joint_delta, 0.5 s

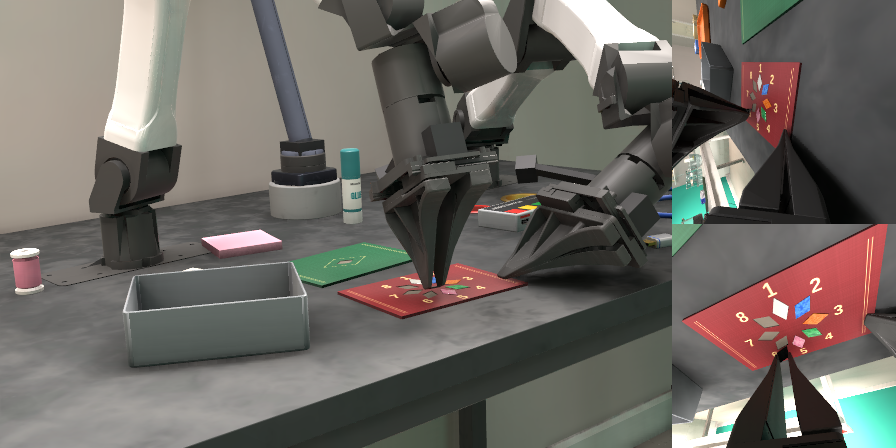R joints 20 16 109 35 104 38, 419 -185 24, 39 -12 -91, 34 94 2, 11. L joints 31 63 52 45 37 24, 431 -91 11, -23 -79 -57, 17 55 -82, 0. Camera 947 -734 236, -75 62 -21, 65 76 -5

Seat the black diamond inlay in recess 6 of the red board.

R504499517480504502490
